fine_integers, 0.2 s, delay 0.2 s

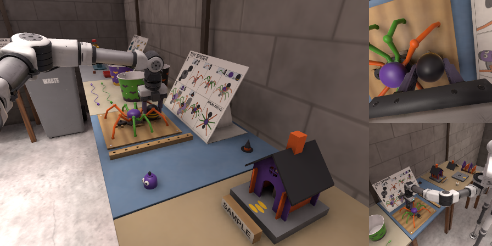R 796 265 46, 6 20 -98, 95 -30 0, 56. Base. Camera 315 -437 414, 62 64 -45, 72 -69 1
79647,26527,4642,-24189,-17810,-2570,5592,0,0,0

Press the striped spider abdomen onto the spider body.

79663,26533,4206,-24143,-17759,-2490,7092,5,18,0
